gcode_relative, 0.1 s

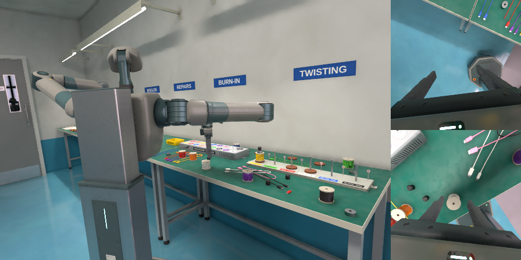R 424 -273 92, 0 -1 -100, -95 -32 1, 74. L 431 448 283, 0 0 -100, 0 -100 0, 128. Base. Camera -845 -619 456, 94 31 -16, 31 -95 -6

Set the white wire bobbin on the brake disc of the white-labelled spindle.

T1 G91 G1 X0.6 Y1.7 Z-1.4
